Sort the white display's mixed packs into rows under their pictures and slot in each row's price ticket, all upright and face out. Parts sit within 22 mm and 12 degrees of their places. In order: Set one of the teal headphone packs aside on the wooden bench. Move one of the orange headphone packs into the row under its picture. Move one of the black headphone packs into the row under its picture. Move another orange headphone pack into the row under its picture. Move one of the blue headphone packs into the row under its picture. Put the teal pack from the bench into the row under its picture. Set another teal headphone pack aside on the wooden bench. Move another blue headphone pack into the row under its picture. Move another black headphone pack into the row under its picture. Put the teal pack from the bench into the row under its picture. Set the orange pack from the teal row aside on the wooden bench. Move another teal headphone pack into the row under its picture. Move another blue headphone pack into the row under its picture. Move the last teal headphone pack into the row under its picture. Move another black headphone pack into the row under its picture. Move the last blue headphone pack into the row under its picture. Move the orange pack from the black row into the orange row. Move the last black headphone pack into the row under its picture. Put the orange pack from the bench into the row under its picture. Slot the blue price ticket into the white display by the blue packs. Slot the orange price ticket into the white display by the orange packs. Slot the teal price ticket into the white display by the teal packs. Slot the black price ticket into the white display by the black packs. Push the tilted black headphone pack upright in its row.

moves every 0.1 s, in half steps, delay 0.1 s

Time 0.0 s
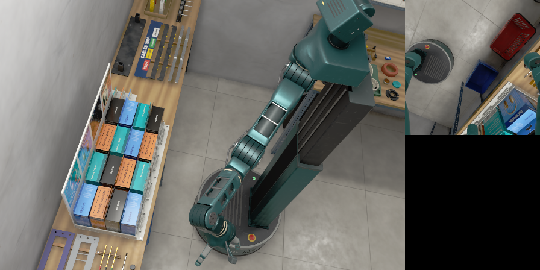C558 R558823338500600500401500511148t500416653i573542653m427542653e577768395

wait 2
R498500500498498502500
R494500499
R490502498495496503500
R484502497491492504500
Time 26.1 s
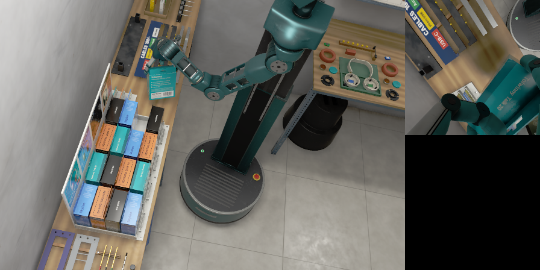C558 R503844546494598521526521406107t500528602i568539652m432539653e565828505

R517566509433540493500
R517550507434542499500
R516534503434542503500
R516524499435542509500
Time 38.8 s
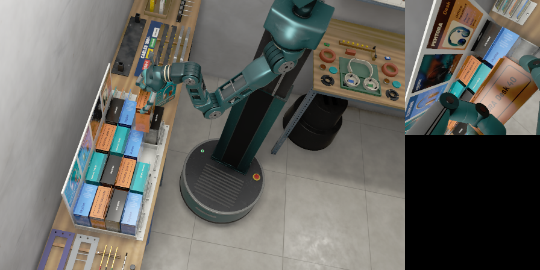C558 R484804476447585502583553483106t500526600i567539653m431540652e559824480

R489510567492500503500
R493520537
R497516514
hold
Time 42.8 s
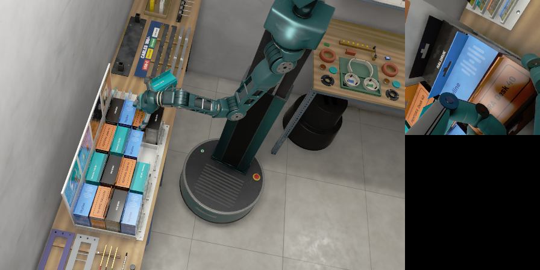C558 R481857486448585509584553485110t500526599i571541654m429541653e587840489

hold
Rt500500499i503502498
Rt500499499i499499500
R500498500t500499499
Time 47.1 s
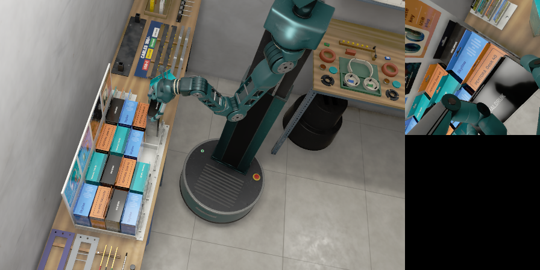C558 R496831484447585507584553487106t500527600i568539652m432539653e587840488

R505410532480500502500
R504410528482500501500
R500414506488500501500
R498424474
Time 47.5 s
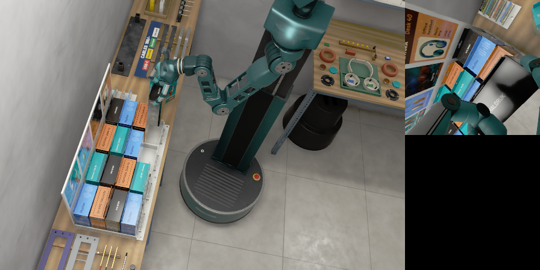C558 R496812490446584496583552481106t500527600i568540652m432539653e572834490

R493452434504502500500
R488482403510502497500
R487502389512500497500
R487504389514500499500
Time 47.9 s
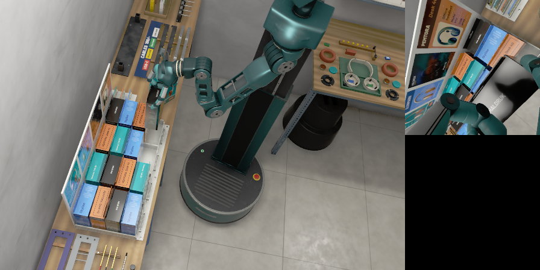C558 R494804475447585499583552482106t500527600i568540652m432539653e562826481

R487504397
R488504407
R493512434500500500500
R497520462
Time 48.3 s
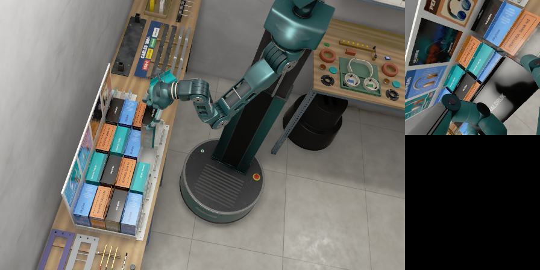C558 R492805454447585504583553484106t500527600i568540652m432539653e564824467

R499518486
hold
hold
hold
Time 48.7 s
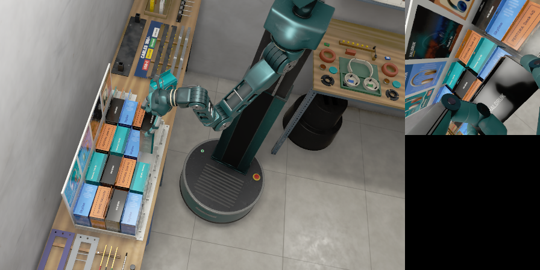C558 R491808451447585504583553484106t500527600i568540652m432539653e566824465

R499510492504500498500
R499526486508498497500
R499544486
R501558492504500500500
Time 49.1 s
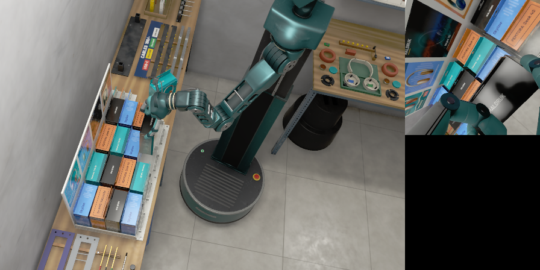C558 R491812449448585506584553487106t500527600i568540652m432539653e567825465

R502568498
R500576500
R500586500
R500596500
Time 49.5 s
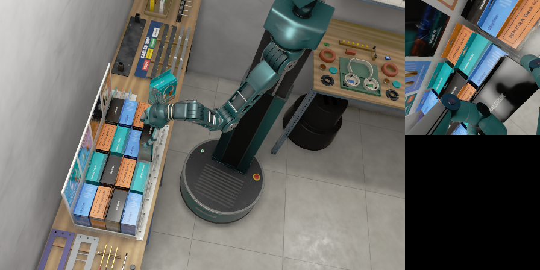C558 R491827449448585508584553487106t500527600i568540652m432539653e575831469

R502598500
R502596500
R502582500
R500564500
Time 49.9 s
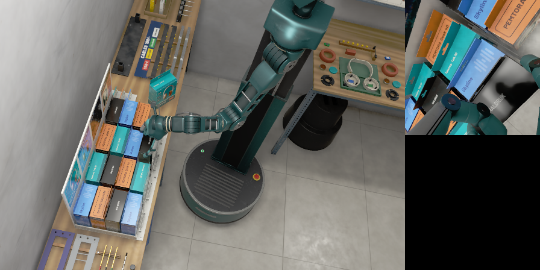C558 R491845449448585508584553487106t500527600i568540652m432539653e584837475

R500544500
R502532500
R502516500
hold
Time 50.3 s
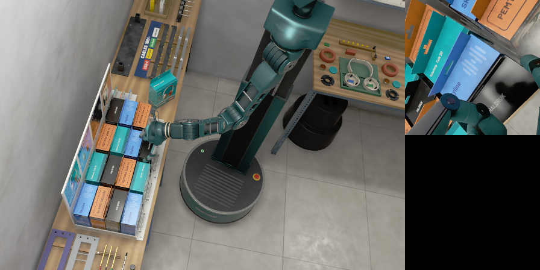C558 R491856449448585507584553487106t500527600i568540652m432539653e587838477

hold
hold
Rt500501502i501501501m499500501
Rt500500501m501499501
Rt500499499i500500501m502499502
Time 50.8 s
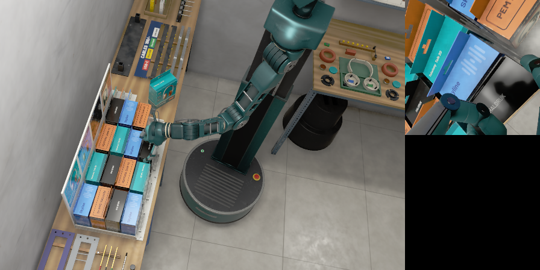C558 R491857449448585507584553487107t500528601i569540652m432539653e587838477

Rt500499500i500500501m502499502
Rt500499499i499499501m502499502
Rt500499498i497499500m500500501
hold
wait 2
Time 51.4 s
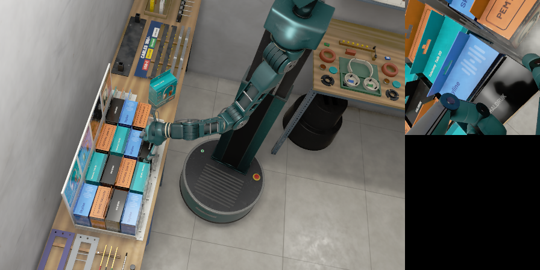C558 R491857449448585507584553487109t500526599i570541652m430540654e587838477

R500482500
R500460498
R496430494
R491416485t500501502i501500500m498501498
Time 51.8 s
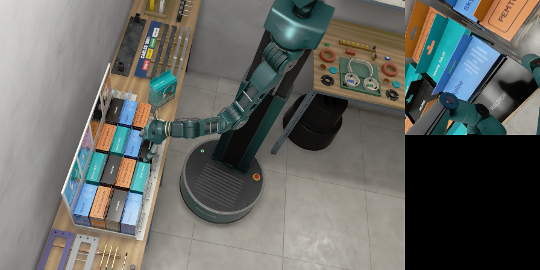C558 R491853449448585507584553487108t500526598i570540652m430540654e587838477

R470434456t500502503
R452466426
R440488407t500500498i501501500
R440498403t500499499
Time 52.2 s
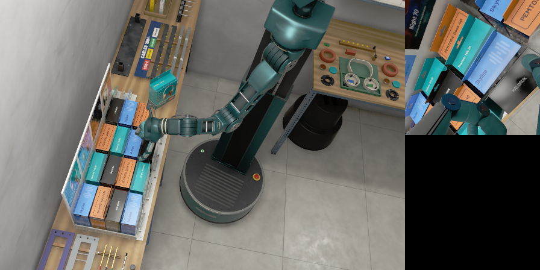C558 R487840443448585507584553487110t500527601i570540652m429541653e577832468

R442500406
R447504416t500499499
R463514441
R479524468t500500499
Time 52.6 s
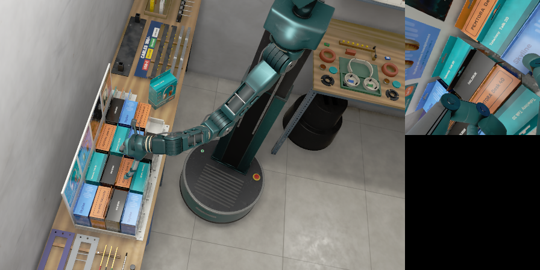C558 R473840421448585508584552487111t500527600i571541652m428541652e566819455

R491520487
R498508496t500500501
Rt500501501
Rt500501502
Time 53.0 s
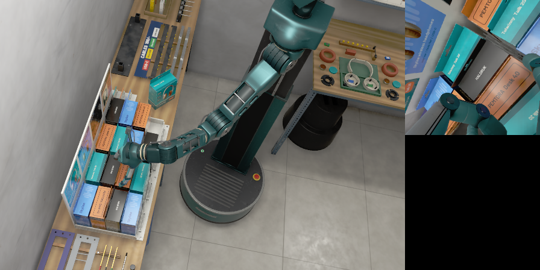C558 R470843416448585508584553487111t500527599i571541652m428541652e564815452

R500504500t500501502
R500520502t500501502
R500538502
R500546502t500499499
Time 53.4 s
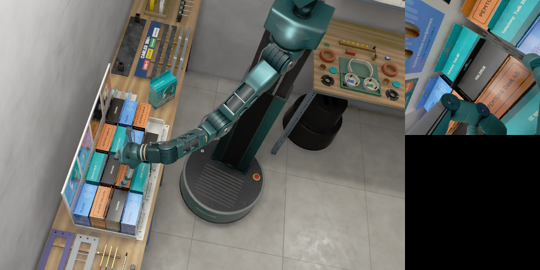C558 R470845416448585507584553487112t500528601i571541652m428541652e564816452

R500542500t500499499
R500526496
R499510492t500499498
Ri501501500
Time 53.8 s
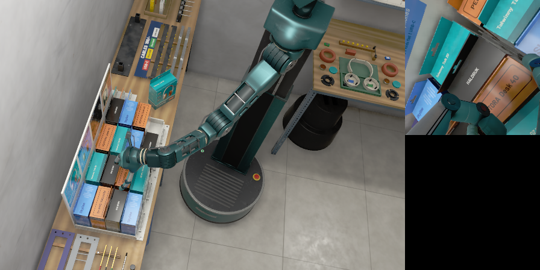C558 R470853416448585507584553487111t500527601i571541652m429541652e565816453

R500502498502500500500t500500499m499500500
R502502506
R503502514m500500501
Rt500500501m499500500
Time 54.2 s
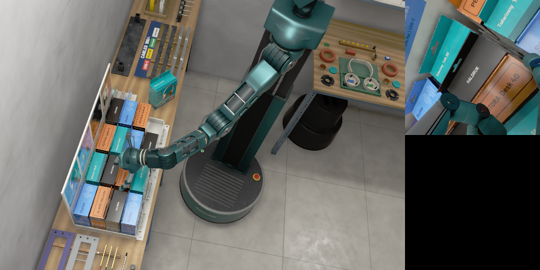C558 R470853416448585508584553487111t500527599i571541652m429541653e565816453

hold
R498500500t500501502i503501500
R498500494t500501502m501499500
R500506494t500501501i503502499
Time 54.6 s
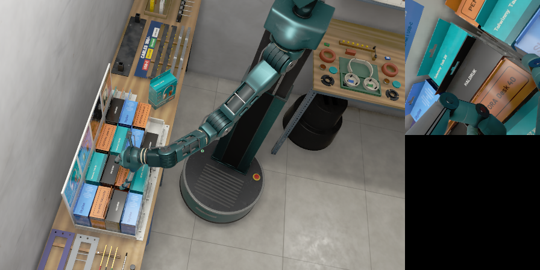C558 R471853417448585508584553488111t500527600i571541653m428542653e565817453

R500514496t500499499
R500516500t500499499i501500499
R500514500i501501498m499500500
Rt500499499i500500499
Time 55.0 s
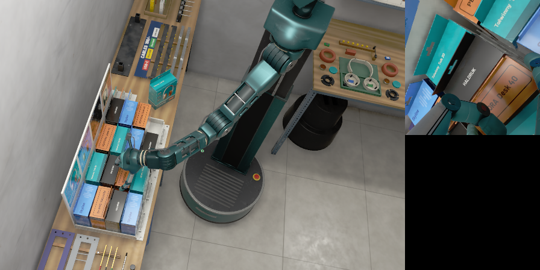C558 R470855416448585508584553488112t500527601i573542652m429541653e565817453

R500504500t500500498i499499500m499501499
Rt500500499m499501500
Ri499499501
Ri497498500m502499500
Rt500500501m499501498
Ri498499500
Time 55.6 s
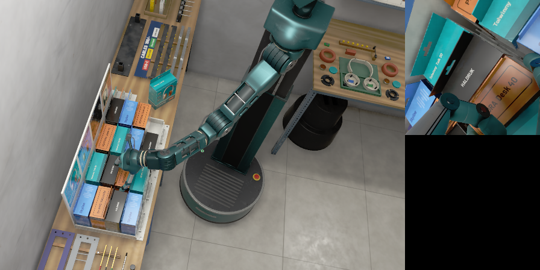C558 R470857416448585508584553488112t500527599i572541652m428542653e565817453

Rt500501502i496498501m500500499
Ri495497501m504498501
Ri494497501m505497501
Rt500499498i494497501m507496502
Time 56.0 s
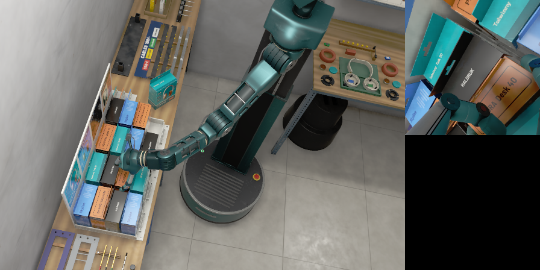C558 R470857416448585508584553488109t500528601i568539652m428541651e565817453

Rt500499500i493496502m509495503
Rt500499499i492496502m509495503
Rt500499499m509495503
Ri491495502m509495502
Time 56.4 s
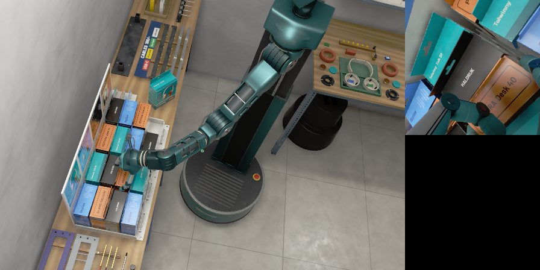C558 R470857416448585508584553488106t500527600i568539652m431540652e565817453

Rt500500499m509495503
hold
R500496500
R500482500
R500462500
R500432500
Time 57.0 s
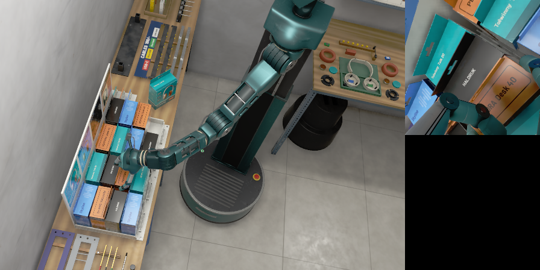C558 R470856416448585508584553488106t500527599i567539652m431540652e565817453

R502408500
R502394500
R502392500
R500394500
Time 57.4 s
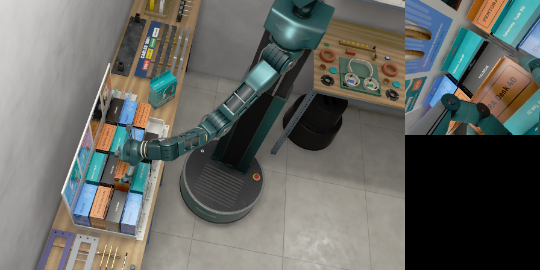C558 R470835416448585508584553488106t500527599i567539652m431540652e564815452

R500400500
R500402500
R500408500
R500424500
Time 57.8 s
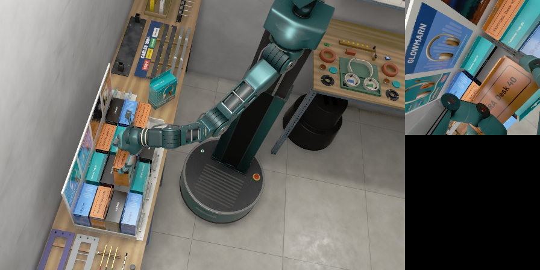C558 R470814416448585508584553488106t500527599i567539652m431540652e559808448

R500446502
R500472500
R500490500
hold
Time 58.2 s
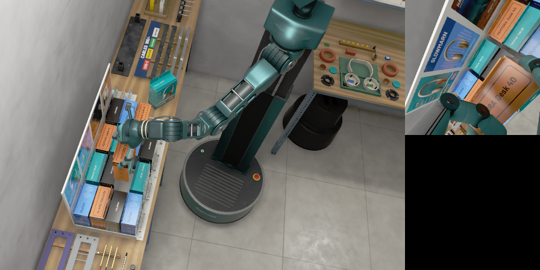C558 R470805416448585508584553488106t500527599i567539652m431540652e557802446

hold
R509500517
R517500539
R526500568
R534498592
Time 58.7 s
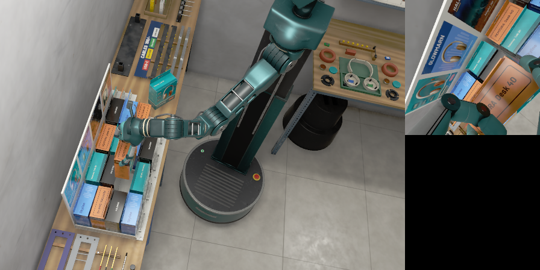C558 R472805420448585508584553488106t500527599i567539652m431540652e557805448

R541498603
R543498607
R543500607
R543500607
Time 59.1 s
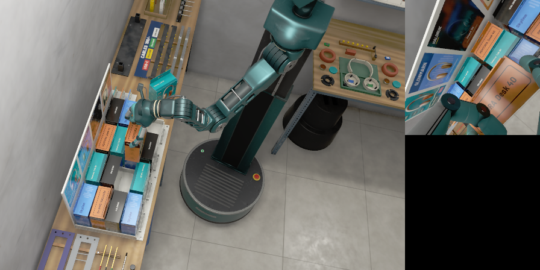C558 R479805440447585508584553488106t500527599i567539652m431540652e560816458

R541498609498502500500
R541496609494502500500
R539494611486502501500
R535492611482500501500
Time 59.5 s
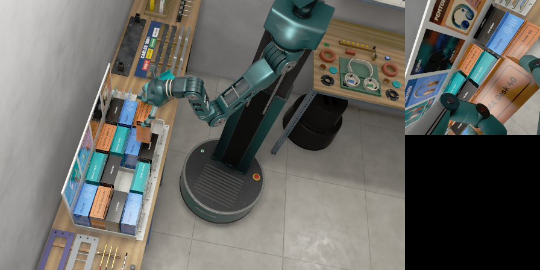C558 R488805463447584506583554486106t500527599i567539652m431540652e562824470

R535492607482500501500
R534496598486500499500
R526510570
R515522539
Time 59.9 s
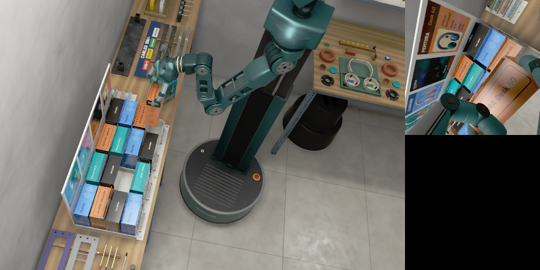C558 R496804485446584495583553480106t500527599i567539652m431540652e562827487

R507518513500502500500
hold
hold
hold
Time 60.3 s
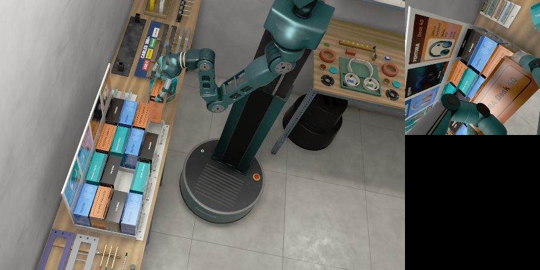C558 R498807490446584495582552479106t500527599i567539652m431540652e566830491

R500514502500498500500
R500532500502498500500
R500548494506498498500
R499558486510500497500
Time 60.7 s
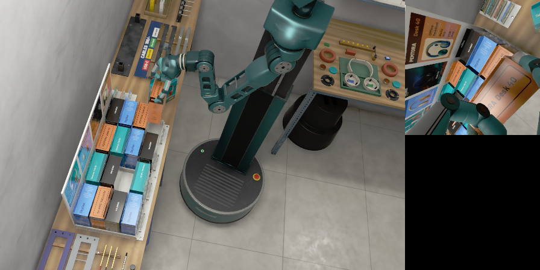C558 R497810490446584495583552479106t500527599i567539652m431540652e569832491

R498568476516500499500
R495574468520500498500
R492586473516500499500
R491596485510500499500
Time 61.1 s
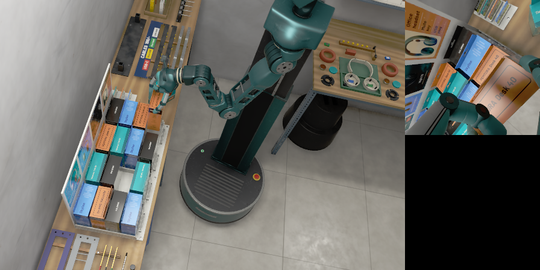C558 R497824486447585504584553485106t500527599i567539652m431540652e581838488

R496600496
R500596500
R500584500
R500566500
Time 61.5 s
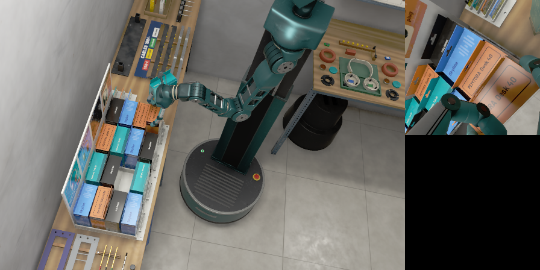C558 R495845484448585508584553488106t500527599i567539652m431540652e594842490

R502546500
R502532500
R500518500
R500504500
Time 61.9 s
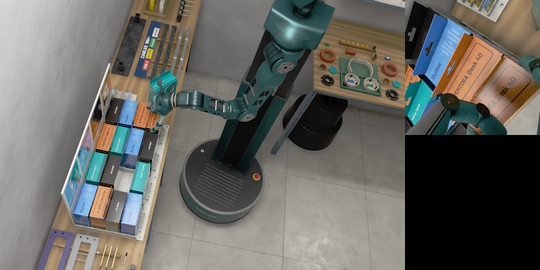C558 R496856484447585508584553488106t500527599i567539652m431540652e600843491

hold
hold
Rt500501502i501500501m499501500
Ri499499502m499500501
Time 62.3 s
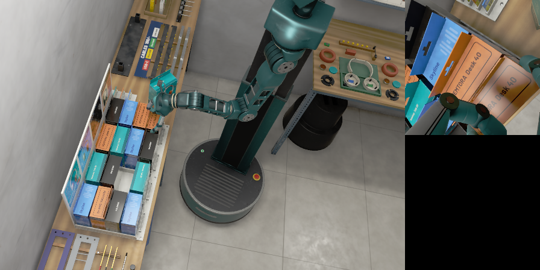C558 R496857484447585508584553488106t500527599i567539652m431540652e600843491

Ri497499502m500500501
Rt500499498i497499502
Rt500499499i499499501
Ri500500501
hold
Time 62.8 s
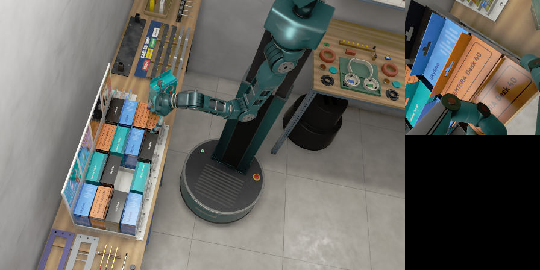C558 R496857484448585508584553488109t500527600i569540653m429541653e600843491

hold
Rt500500499i501501499m501500500
Ri503502498
Rt500501500i503502497
R500502500i501501498m501500499
R500498500t500501501i499499500
R500480500t500500502
